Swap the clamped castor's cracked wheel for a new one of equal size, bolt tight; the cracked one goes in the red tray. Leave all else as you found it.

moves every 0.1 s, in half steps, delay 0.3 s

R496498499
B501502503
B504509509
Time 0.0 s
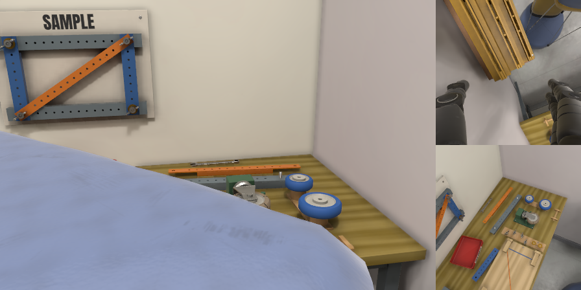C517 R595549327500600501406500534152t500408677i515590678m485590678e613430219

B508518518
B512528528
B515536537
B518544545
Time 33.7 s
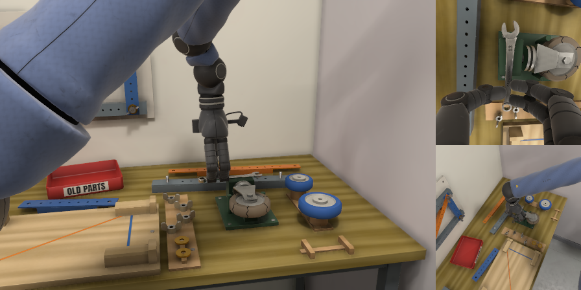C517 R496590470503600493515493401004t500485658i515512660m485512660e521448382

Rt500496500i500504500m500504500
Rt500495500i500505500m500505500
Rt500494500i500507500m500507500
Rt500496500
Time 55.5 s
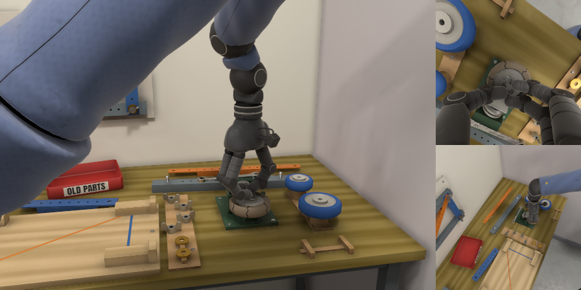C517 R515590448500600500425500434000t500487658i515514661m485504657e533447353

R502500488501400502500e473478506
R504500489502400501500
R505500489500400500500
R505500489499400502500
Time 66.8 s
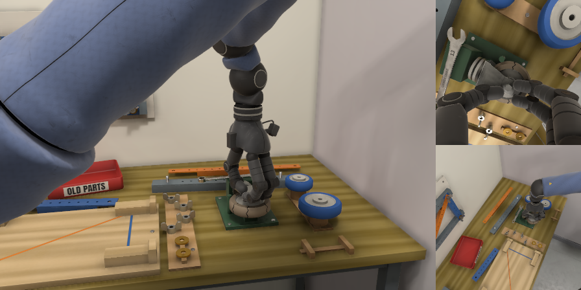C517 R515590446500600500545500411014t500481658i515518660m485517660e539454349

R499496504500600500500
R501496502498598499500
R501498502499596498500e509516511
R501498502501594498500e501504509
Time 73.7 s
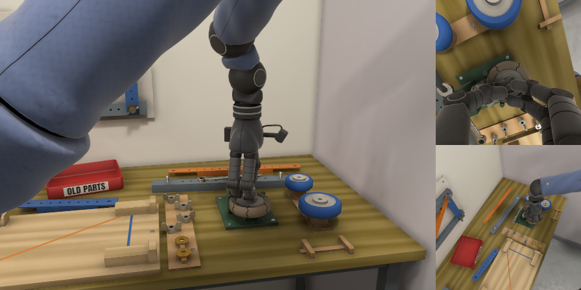C517 R515590447500600500479500402000t500487658i515512660m485507659e533447352

R505496491502400501500
R504498493500400500500
R506496494500402500500
R506496494501404502500e474480511
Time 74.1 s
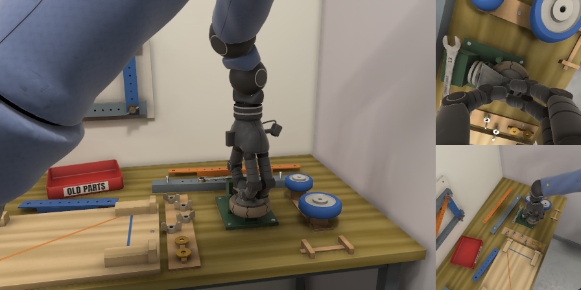C517 R515590446500600500551500414000t500486659i515511660m485507659e526440353

R508496494501404502500e473482513
R507496496500402500500
R507496496500406500500e488494511
R507498498502420501500e530522492
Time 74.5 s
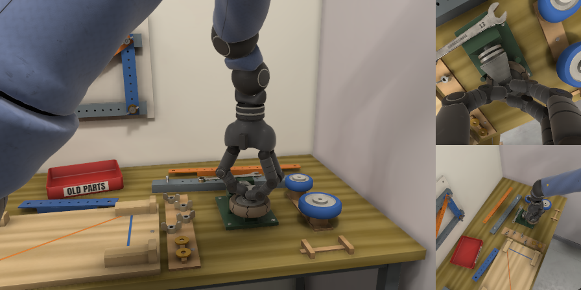C517 R516589445499600500595501469001t500486659i515511660m485507659e520435354

R505498497502440501500e556542480
R503498497500468500500
Re516516501
hold
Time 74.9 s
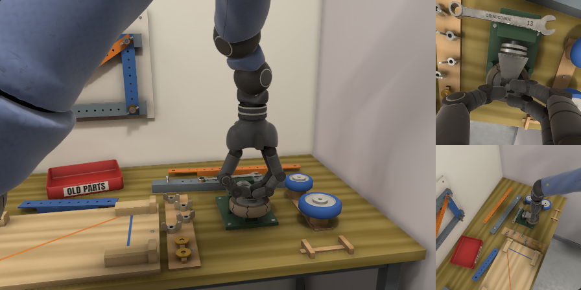C517 R517589445500600500594500533001t500486659i515511660m485507659e518434355

hold
Ri500498499e517514499
R501496496500502500500t500501500i500499500e526522496
Rt500499500i500501500m500501500e529526494
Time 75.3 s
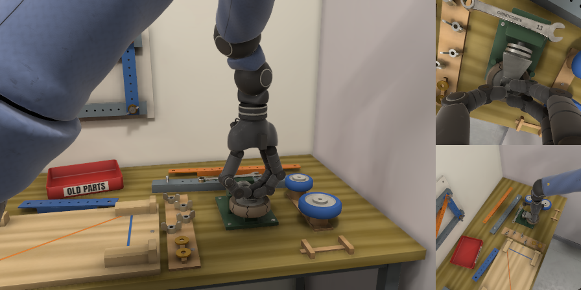C517 R517590445500600500591500541001t500486658i515511660m485507659e523437353

R501498496500506500500t500497500i500503500m500503500e528526496
R497498497500526500500t500496500i500504500m500504500
R495498496500550500500t500495500i500506500m500507500
R492498498501574498500t500497500m500508501
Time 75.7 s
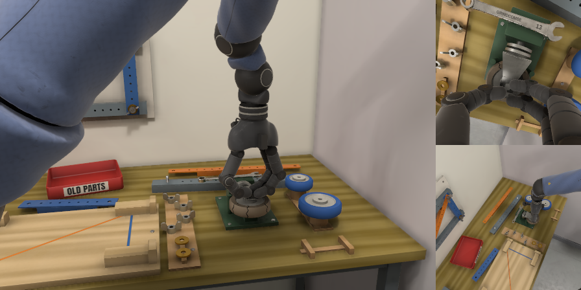C517 R518589445500600500592500540002t500485659i515511660m485507659e526440351

R492496498501590498500t500499500
R492496500500596500500
R492498500500596500500
R493498502500596500500
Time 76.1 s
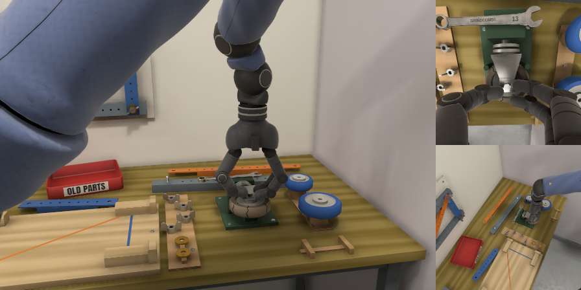C517 R517590445500600500600500499013t500480659i515517660m485515659e531444350

R493498502498598499500
R495496503499598498500
R494496505501596498500
R496496505501596498500
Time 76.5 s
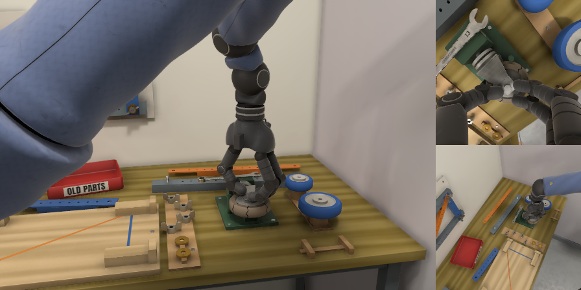C517 R515590445499600500574501433014t500481659i515517660m485517660e537450348

R499498504500598500500
R499498504500598500500
R499498504498598499500
R499498504498598499500
